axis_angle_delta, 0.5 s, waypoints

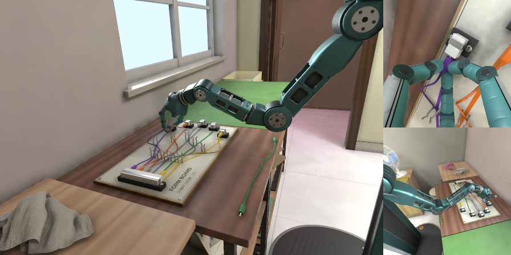R 665 189 42, 49 9 -87, -86 -8 -50, 8, tips 0 -15 152, 9 5 151, -10 6 152. Base. Camera 12 852 400, 58 -73 -37, -80 -60 -7

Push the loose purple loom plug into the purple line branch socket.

position: 0.5 -1.7 0.0; rotation: -0.93 -0.22 -0.29 1.6; gripper: 0.0; thumb: 0.0 0.6 -0.3; index: -0.3 -0.2 -0.2; middle: 0.6 -0.3 -0.3
base: 0.0 0.0 0.0
